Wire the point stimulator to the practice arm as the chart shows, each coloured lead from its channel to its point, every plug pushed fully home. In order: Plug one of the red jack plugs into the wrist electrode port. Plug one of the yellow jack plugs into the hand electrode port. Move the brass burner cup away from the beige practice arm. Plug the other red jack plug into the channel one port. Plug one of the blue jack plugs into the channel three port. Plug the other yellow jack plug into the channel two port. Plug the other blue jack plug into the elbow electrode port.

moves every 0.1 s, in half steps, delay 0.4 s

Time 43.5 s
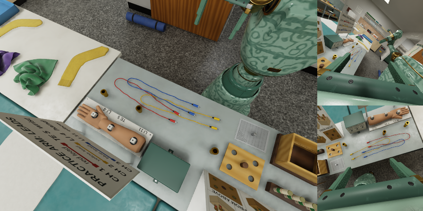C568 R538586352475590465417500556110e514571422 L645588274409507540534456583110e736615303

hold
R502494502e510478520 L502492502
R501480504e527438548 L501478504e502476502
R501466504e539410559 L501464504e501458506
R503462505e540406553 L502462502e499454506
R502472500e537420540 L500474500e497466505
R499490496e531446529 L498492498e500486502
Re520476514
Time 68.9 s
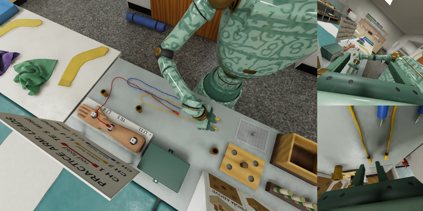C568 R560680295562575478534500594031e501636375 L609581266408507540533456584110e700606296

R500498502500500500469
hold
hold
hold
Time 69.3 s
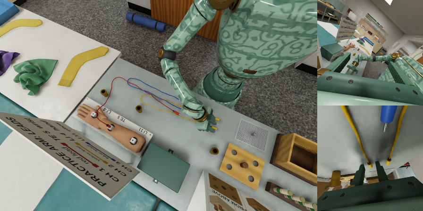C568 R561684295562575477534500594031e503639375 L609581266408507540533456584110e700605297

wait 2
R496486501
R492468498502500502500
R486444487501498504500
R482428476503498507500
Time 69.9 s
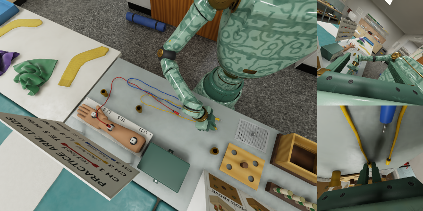C568 R561684295562575477534500594010e503639375 L609581266408507540533456584110e700605297

R477416463504496509500
R472412456504496511500
R465412452504496513500
R459414453505494517500
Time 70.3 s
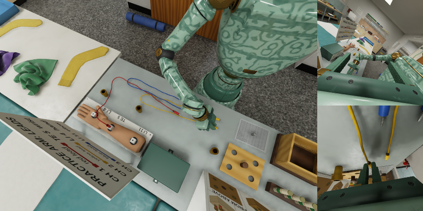C568 R559677294560576478534500594010e500636373 L609581266408507540533456584110e700605297

R450418455506494522500e491438433
R439422459507494524500
R426430465507492528500
R414440472506492530500
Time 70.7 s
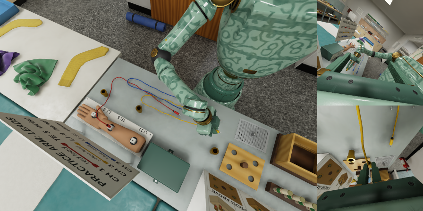C568 R553658285555582481532500595010e496625361 L609581266408507540533456584110e700605297

R400452482507492534500
R391464492507490536500
R387480506507490536500
R384494517507490536500
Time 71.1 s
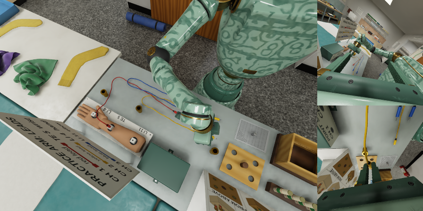C568 R540642276541590488527501596010e493611347 L609581266408507540533456584110e700606296

R386502530505492536500
R388508539503492533500e475498534
R391512545504492531500
R394514548504492531500
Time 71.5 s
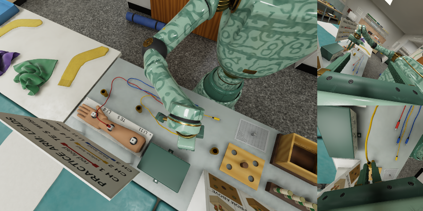C568 R517633274518598495520501598010e490598344 L609581266408507540533456584110e700606296

R398516553502492531500
R399516555502492529500
R401516557502492529500
R401514557502492531500
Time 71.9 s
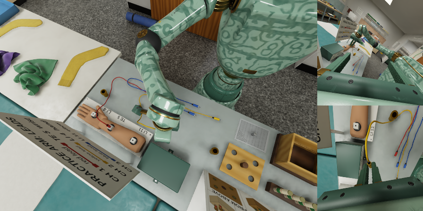C568 R493634282495600499513501599010e485596351 L609581266408507540533456584110e700606296

R401514557502492531500
R401512555500492531500
R400508551500490533500
R399502547499490535500
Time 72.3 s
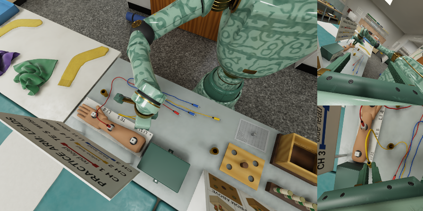C568 R471638294473596500507501600010e479597364 L609581266408507540533456584110e700606296

R401496535499490536500
R408494522497490536500
R423506509498492532500
R443520501497494524500
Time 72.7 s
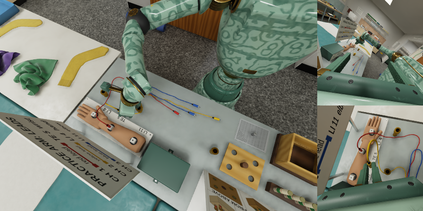C568 R449640306451587499500501600010e475596378 L609581266408507540533456584110e700606296

R468530498497494514500
R488532498498496508500
R498520500
hold
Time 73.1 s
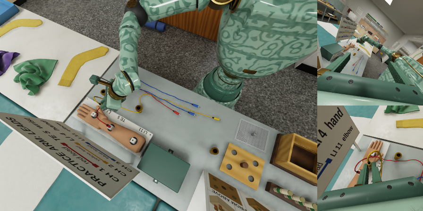C568 R429640312431572495493500600010e473594386 L609581266408507540533456584110e700606296

hold
hold
hold
hold
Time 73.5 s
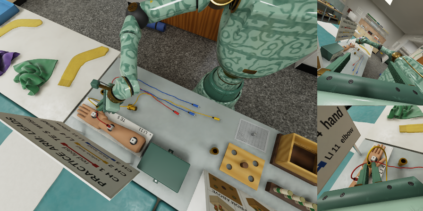C568 R425646311426567492490500599010e474596386 L609581266408507540533456584110e700606296

R500486500
R498472502
R495454505
R491440506
R484432507
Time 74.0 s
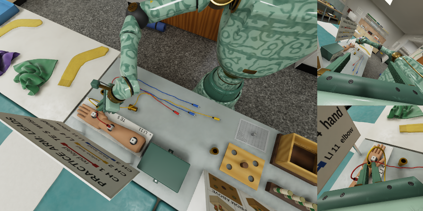C568 R425646311426567492490500599010e474596386 L609581266408507540533456584110e700606296

R476434509
R458446514
R445460518
R437476520
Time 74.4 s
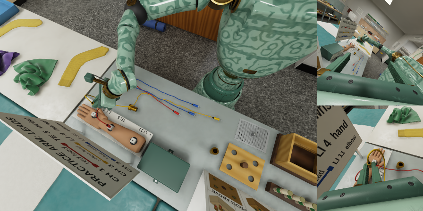C568 R423635312426567492490500599010e473593387 L609581266408507540533456584110e700606296

R439486520500500502500
R452490517
R467492512
R485496505
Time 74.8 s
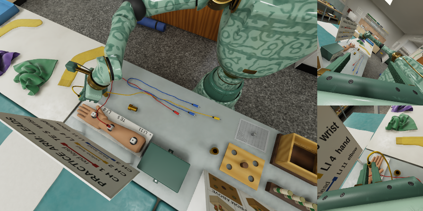C568 R414625315427568492490500599010e472589389 L609581266408507540533456584110e700606296

R496498501
hold
hold
R502512498
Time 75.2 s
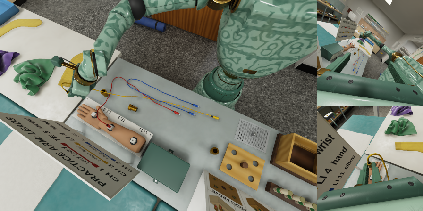C568 R405624318427567492490500599010e472588390 L609581266408507540533456584110e700606296

R505524495
R510542490500500502500
R513556486
R513566484500500502500
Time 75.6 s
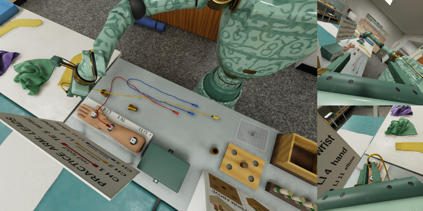C568 R405624318426567492490500599010e472588389 L609581266408507540533456584110e700606296

R514570482498500502500
R511568486
R508562489
R507556495
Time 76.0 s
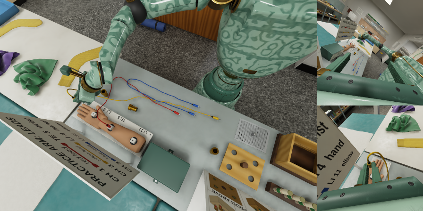C568 R406634316426566492490500600010e473591388 L609581266408507540533456584110e700606296

R505548497
R502538498
R500528500
R502516502
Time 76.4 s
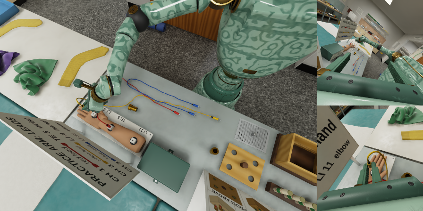C568 R408648313425566492490501600010e474598384 L609581266408507540533456584110e700606296

hold
hold
hold
R500498500
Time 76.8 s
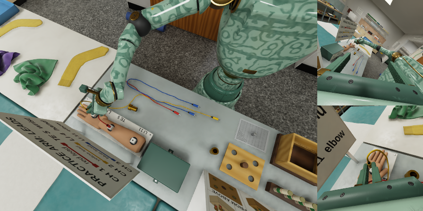C568 R409656313425566492490501600010e476601382 L609581266408507540533456584110e700606296

hold
hold
hold
R500502500
R500506500
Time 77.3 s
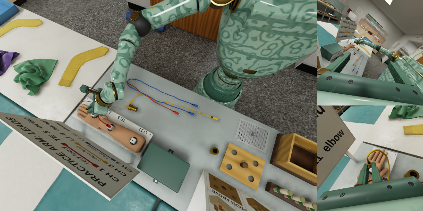C568 R409656313425566492490501600010e476602382 L609581266408507540533456584110e700606296

R500510500
R500510502502500500500
R500510502
R500510500
R500510500
R500510500
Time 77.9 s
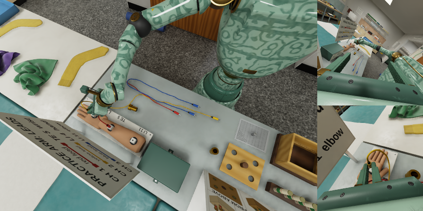C568 R408658313425566492490501600010e476602381 L609581266408507540533456584110e700606296

R500510500
R500512500
R500512502
R502516500
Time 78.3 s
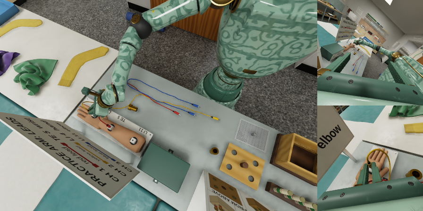C568 R408660313425566493490500600010e477604380 L609581266408507540533456584110e700606296

R500512500500500498500
hold
hold
R500512500
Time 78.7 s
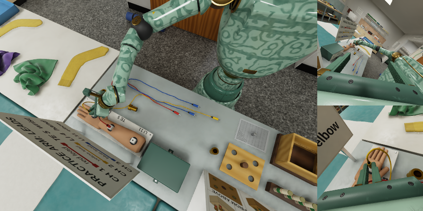C568 R408662313425565493490500600010e477605380 L609581266408507540533456584110e700606296

R500520500
R500526500
R500530500
R500530500
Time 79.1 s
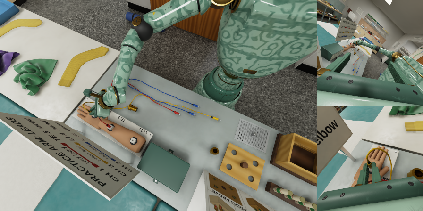C568 R408663313425565493490500600010e477605379 L609581266408507540533456584110e700606296

hold
hold
hold
R500506500
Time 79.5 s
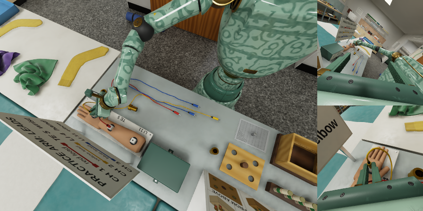C568 R408664313424564492490500600011e478606379 L609581266408507540533456584110e700605297

R500496500
R500494500
hold
hold
hold
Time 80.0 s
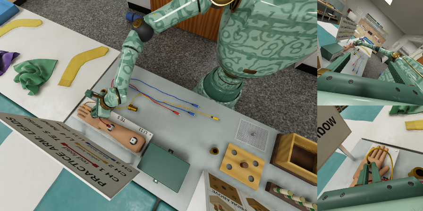C568 R408665313424565493490500600010e478606379 L609581266408507540533456584110e700606296

R500494500500500502521
hold
hold
hold
hold
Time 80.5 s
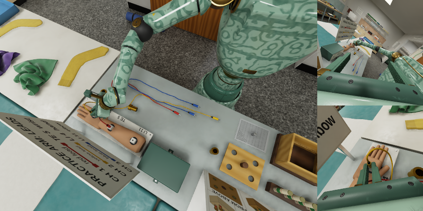C568 R408665313426566493490500600010e477606379 L608581266408507540533456584110e700606296

R500500502
hold
hold
hold
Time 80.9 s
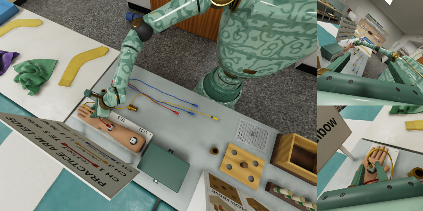C568 R408664313425566493490500600031e477606379 L609581266408507540533456584110e700605296

R508486502
R518472504
R533456507501502496500
R543448511500504492500
R550454516502506482500
R551468520502510472500
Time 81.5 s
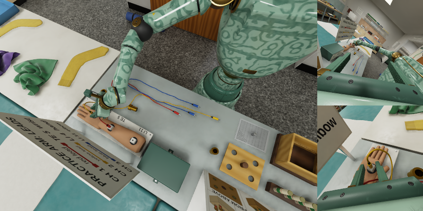C568 R409663313425566493490500600031e477605380 L609581266408507540533456584110e700606296

R545484521501514465500
R538496522501514465500
R536504522501514464500
R537506520499514463524
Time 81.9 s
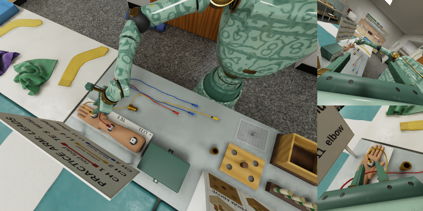C568 R417654315429570495493500600031e475599386 L609581266408507540533456584110e700606296

R535508517497514465500
R535510517497514465500
R535512517497514463500
R533514517495514462500
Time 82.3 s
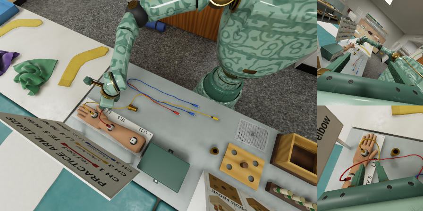C568 R426652319448586500503501600031e473595388 L609581266408507540533456584110e700606296

R534514515495512464500
R534514515495512466500
R534516515495514466500
R532514515493514464500
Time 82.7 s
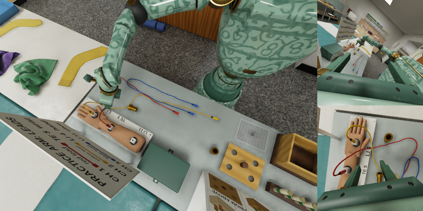C568 R434654322472596502513502599055e473594389 L609581266408507540533456584110e700606296

R530516512493514464500
R530520512493512466500
R527528509493512466500
R521534506492512468500e504514493
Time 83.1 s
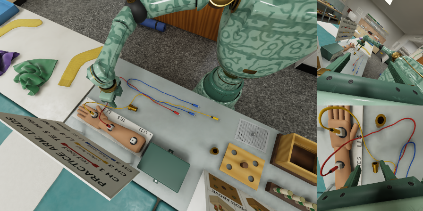C568 R441658325497600498524502597055e473593391 L609581266408507540533456584110e700606296

R514538503493510474500
R506534499495508485500
R504520501497504493500
hold
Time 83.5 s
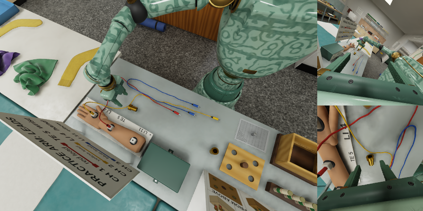C568 R447662327522597491534501594055e473594392 L609581266408507540533456584110e700606296

R500498502500500500500
hold
hold
R503510496
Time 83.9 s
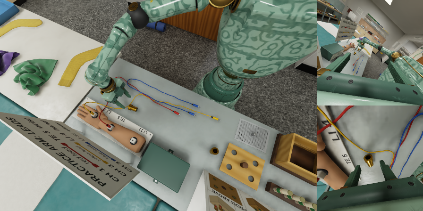C568 R449669327534593485539500592055e474598389 L609581266408507540533456584110e700606296

R505520495500498500500
R508530491
R510538490500498500500
R510538490
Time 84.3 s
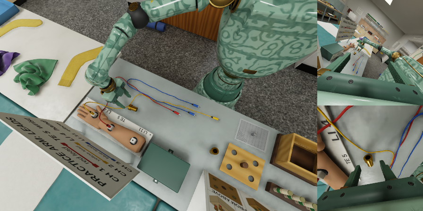C568 R449669327534593485539500592055e474598389 L609581266408507540533456584110e700606296

R511532494
R511526496
R509522498
hold
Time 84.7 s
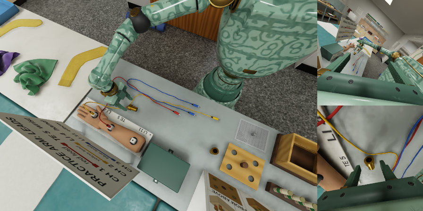C568 R451675326535593486538500592055e475602386 L609581266408507540533456584110e700606296

R502502500
hold
R500500500500500500460
R500500500500500500460
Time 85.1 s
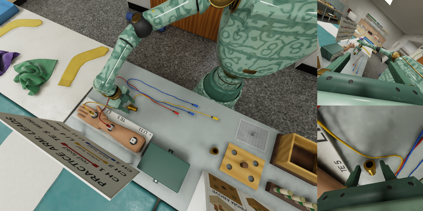C568 R453682324535593486538500593055e477606384 L609581266408507540533456584110e700606296

R500500500500500500460
R500498500500500500490
R500498500500500500490
R500498500500500500490
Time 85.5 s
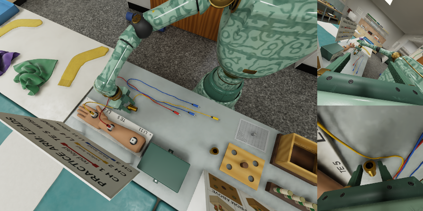C568 R453682324535593486538500593031e477606384 L609581266408507540533456584110e700606296

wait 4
R502484502
R502468502500500502500
R502454502502498509500
R504448501507498516500
R506458499509496524500
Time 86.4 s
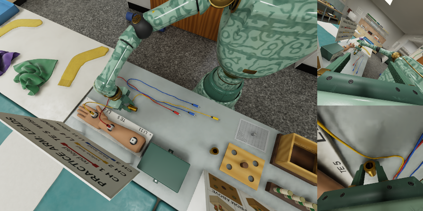C568 R453682324535593486538500593030e477606384 L609581266408507540533456584110e700606296

R508472500510496531500
R508482500512496533500
R508486500512496533500
R509488498512496533500
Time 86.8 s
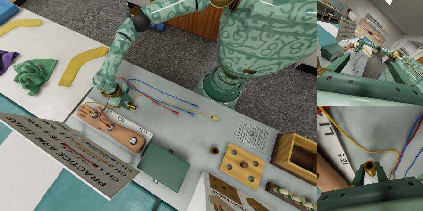C568 R453674324529595489537500593030e475600389 L609581266408507540533456584110e700606296

R509490498511496535500
R509492498511496535500
R509494498509496535500
R509494498509496535500
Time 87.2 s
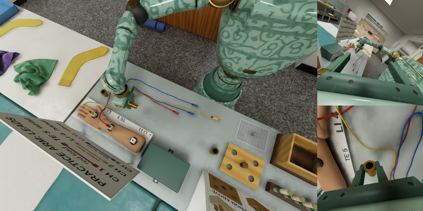C568 R455669324506600498534500594030e473595391 L609581266408507540533456584110e700606296

R508494500511496535500
R509494498509496535500
R509492496509496535500
R509494496509496535500
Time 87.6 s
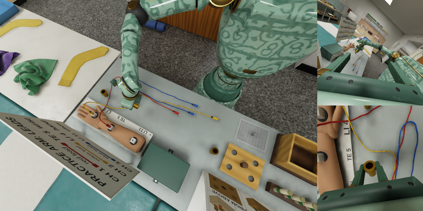C568 R457668323480598506531500595030e474596389 L609581266408507540533456584110e700606296

R509496498509496535500
R509500498509496535500
R509504498509496535500
R509512496509496536500
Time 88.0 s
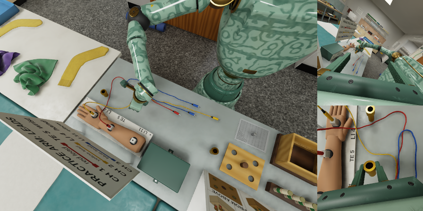C568 R458666323455588513528500596030e475600385 L609581266408507540533456584110e700606296

R509516496507496536500
R511518496507496534500
R511520498506496532500
R508524500503498523500
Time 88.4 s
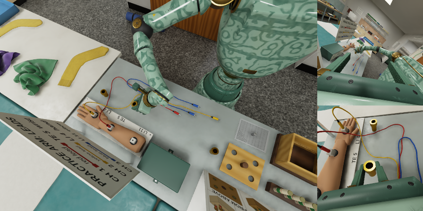C568 R460666322434573517525500597030e478607379 L609581266408507540533456584110e700606296

R506524499502498511500
R502516500501500504500
hold
hold
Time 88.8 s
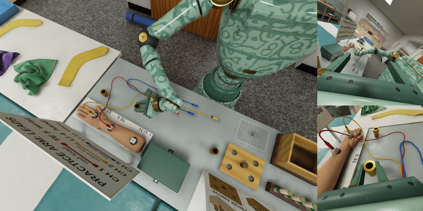C568 R462670321417552518522500598030e483616373 L609581266408507540533456584110e700605296

R502498500
hold
hold
hold
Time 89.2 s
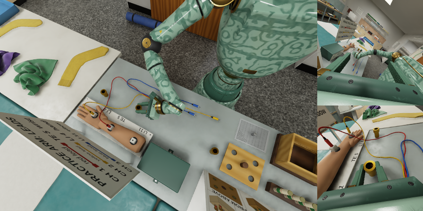C568 R463674321414547519521500598030e486619372 L609581266408507540533456584110e700606296

R500504500
R500510500
R500512500
R500512500
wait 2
